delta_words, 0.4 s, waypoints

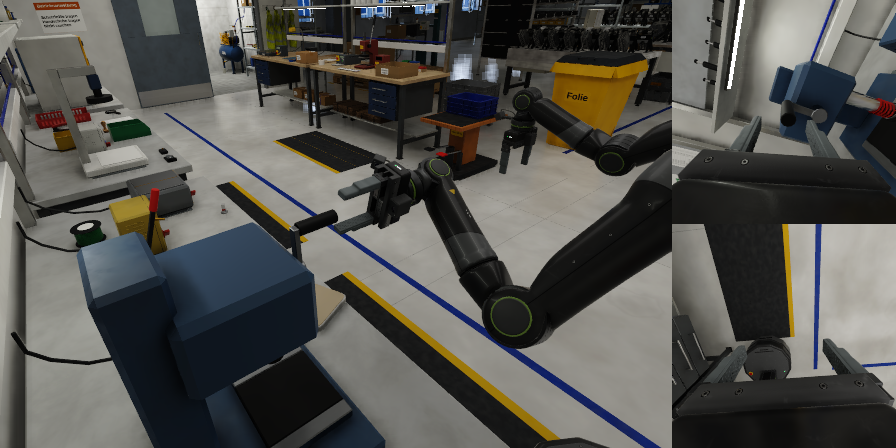R 565 480 1185, 0 100 0, 81 0 58, 110. L 3 303 571, -82 0 -58, -13 97 19, 64. Camera 1578, -2 50 87, 100 4 0

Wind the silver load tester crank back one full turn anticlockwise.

R left 3 away 2 tipaway 0 L right 48 down 1 away 37 tipnear 1 open 46
